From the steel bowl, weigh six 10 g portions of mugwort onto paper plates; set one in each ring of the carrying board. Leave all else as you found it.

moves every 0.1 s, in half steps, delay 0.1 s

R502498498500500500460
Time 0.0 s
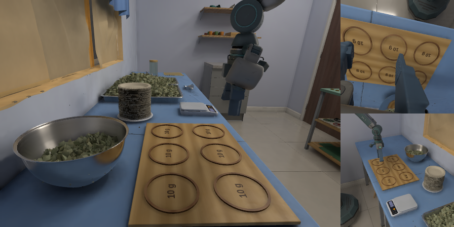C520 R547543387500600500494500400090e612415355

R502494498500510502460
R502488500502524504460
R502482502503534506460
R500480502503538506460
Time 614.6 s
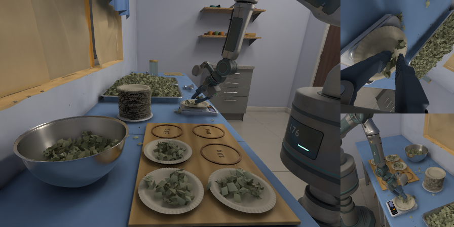C520 R533563506454574549449433554020e583426454

R492490509471500473520
R482488516469500471500
R481492520472500474510
R488496513481500482500
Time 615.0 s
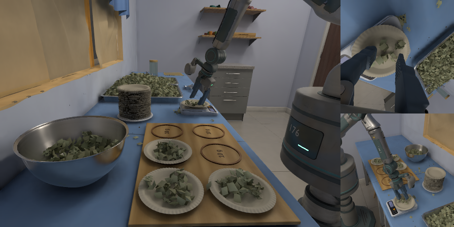C520 R530562508470590532438456565054e584422452

R499498504
hold
R503496497
hold
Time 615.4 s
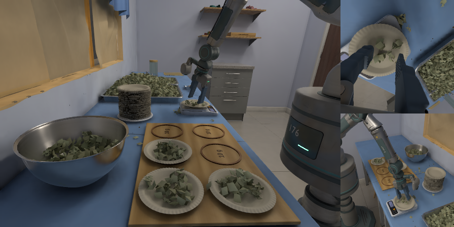C520 R529562510475593527436463567056e583424453

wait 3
R501498496
hold
hold
R503496497
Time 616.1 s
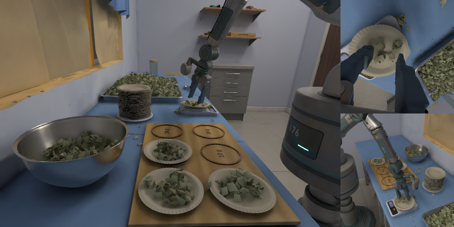C520 R529562509475593527436463567056e583424453

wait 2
R509468481500498500503
R520442461499496499509
R536448427499494499500
R549484403497494497507
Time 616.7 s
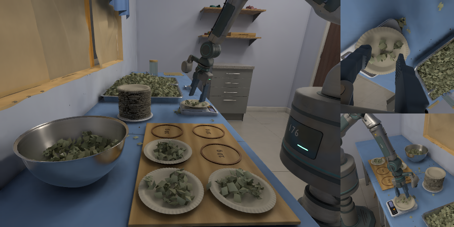C520 R531557506474593527435463567065e586419450

R555508392497494497500
R555508400497494497500
R537504432497496497500
R516500471
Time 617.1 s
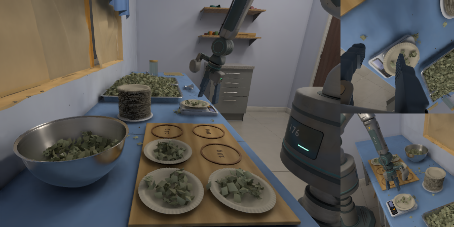C520 R541556487475594524432465564072e589411442

R502500496
hold
R502498496
R479494487500496500500
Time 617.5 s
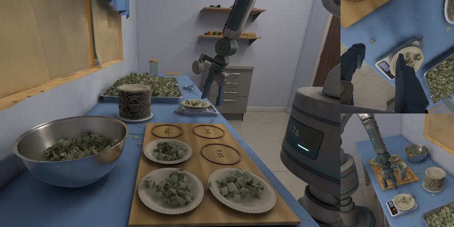C520 R543556483475594523431466564072e589410441

R440488474500488500500
R404484461500480500500
R394484452500478500500
R396484446501478502500
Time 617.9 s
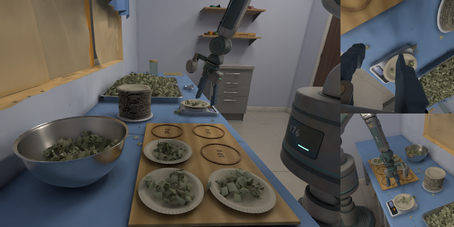C520 R533555479474594521427466559072e585411438

R398482442500478503500
R401482435500478503503
R404484433498480501503
R407484430500480500500
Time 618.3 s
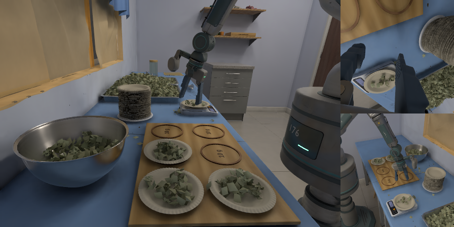C520 R512552468471594517419466547072e577413431

R409484426501480502500
R413484421499480503500
R417484420499482503500
R419484417499482503500
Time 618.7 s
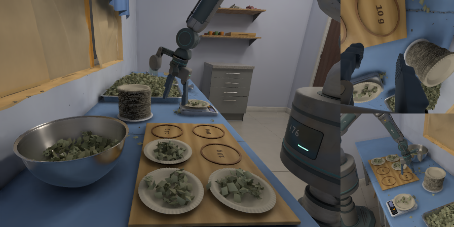C520 R494550454469594513413466536075e570416423

R424484414501480502500
R426484410498480501500
R429484407498482501500
R435486406498482501500
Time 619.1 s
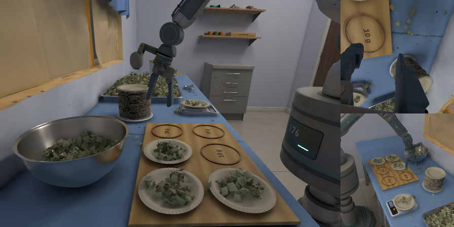C520 R478547437467594509409466524075e564419414

R437486404500482502500
R440484400500482502500
R443486396500482502500
R446484397498482502500
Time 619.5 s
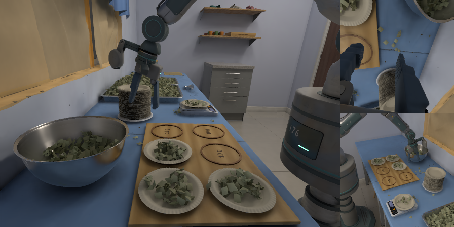C520 R465545418467594505407466513075e559423405

R452486397498482502500
R455484395498484502503
R458486392500484500500
R461486389500484500500
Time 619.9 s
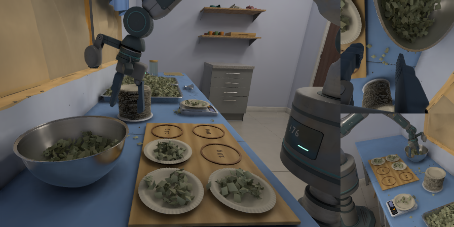C520 R454542397466594501406466502075e555428396

R464488390498482502500
R469488389498482502500
R472490388498484502500
R480492410500488502500
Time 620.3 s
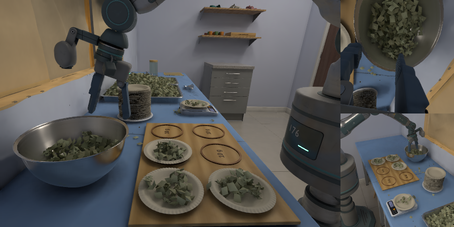C520 R447541375466594497406466491078e552433386

R491496453
hold
R501494504
hold
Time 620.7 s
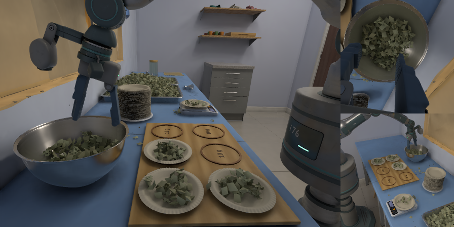C520 R444540363466594495407466486078e550437380

R498500502498496500500
R480522499500484498500
R458546498500472498500
R446564496500466498500
